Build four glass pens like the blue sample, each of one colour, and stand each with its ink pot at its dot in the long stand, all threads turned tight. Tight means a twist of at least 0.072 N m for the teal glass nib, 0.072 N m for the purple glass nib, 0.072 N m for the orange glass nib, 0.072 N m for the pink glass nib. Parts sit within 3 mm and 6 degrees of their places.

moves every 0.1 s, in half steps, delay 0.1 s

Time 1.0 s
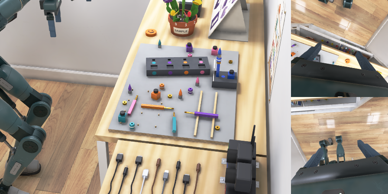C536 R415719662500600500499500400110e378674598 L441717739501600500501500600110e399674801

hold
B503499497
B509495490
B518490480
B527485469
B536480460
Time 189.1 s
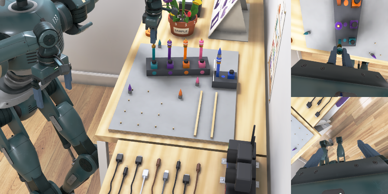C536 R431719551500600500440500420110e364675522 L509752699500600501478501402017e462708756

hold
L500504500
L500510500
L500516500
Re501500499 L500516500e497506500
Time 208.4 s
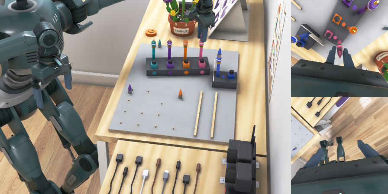C536 R431719552500600500440500420110e364675522 L561751701500600501444500583023e493706732

L500500500499388499500
Re500500500 L500500500501388499500e499494501
L500500500501388499500
L500498500501390499500
L499500501500390500500
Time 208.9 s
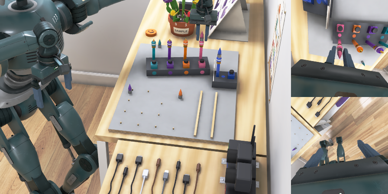C536 R431719552500600500440500420110e364675522 L561751700500600501400500504023e493706732

L500500500500388500500
L501500499501388499500
L500500500501388499500
L500500500501390499500
L500500500501390499500
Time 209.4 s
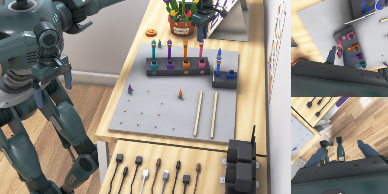C536 R431719551500600500440500420110e364675522 L561751700500600501445500417023e493706732

L500500500501388499500
Re500500500 L500500500501390499500e499494501
L500500500501390499500
L500500500500390497500
L500502500500388500500
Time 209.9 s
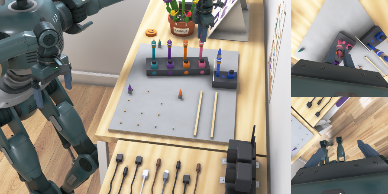C536 R431719552500600500440500420110e364675522 L561751700500600501542501409023e493706732

L500500500500390500500
L500500500501390499500
L500500500501390499500
L500500500501390499500
L500500500500388500500
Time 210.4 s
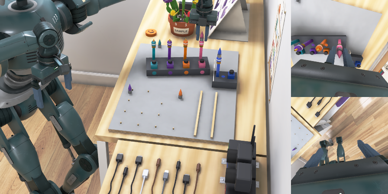C536 R431719552500600500440500420110e364675522 L561751700500600501600500500023e493706732

L500500500500390500500
Re500500500 L500500500501398499500e499494501
L500500500501434499500
hold
hold
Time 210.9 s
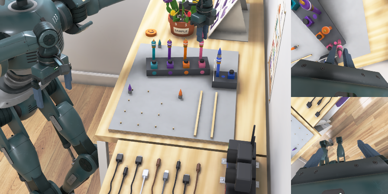C536 R431719551500600500440500420110e364675522 L561751700500600501570499571023e493706732

hold
L500500500500500500489
hold
hold
hold
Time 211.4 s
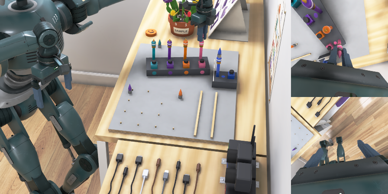C536 R431719552500600500440500420110e364675522 L561751701500600501569499572015e493706732

L500500500500526500500
L500500500499568501496
L500500500499598501500
L500500500499608501500
L500500500499612501500
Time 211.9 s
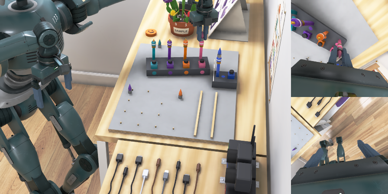C536 R431719552500600500440500420110e364675522 L561751701500600500596500527015e493706732

L500500500500610500500
L500500500500610500500
L500500500499610501500
L500500500499612501500
L500500500499610501500
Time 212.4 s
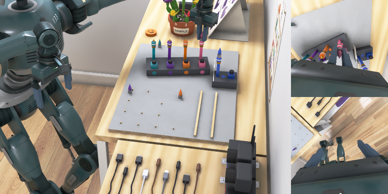C536 R431719552500600500440500420110e364675522 L561752701500600500573500432015e493706732

Re500500500 L500500500500612500500e500492500
L500500500500610500500
L500500500499610501500
L500500500499610501500
L500500500500610500500
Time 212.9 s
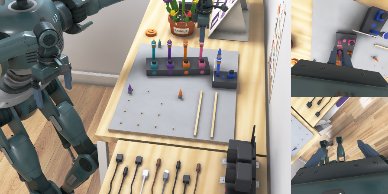C536 R431719552500600500440500420110e364675522 L561752701500600500469500405015e493706732

L500498500500610500500
L500498500499610501500
L500498500499612501500
L499498499500612500500
L500498500500612500500
